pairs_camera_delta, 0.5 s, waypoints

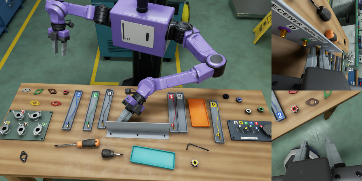R -400 -201 1186, -13 85 50, -94 -27 22, 38. L -69 146 1050, -61 79 -1, -64 -51 -58, 8. Base. Camera 950, 0 -63 -78

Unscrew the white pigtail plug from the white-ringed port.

R: position x=-2 y=+0 z=+1 rotation rx=+0.0 ry=+0.0 rz=+0.1 | L: position x=+0 y=-2 z=+1 rotation rx=+0.9 ry=-5.8 rz=+4.8 grip=-8
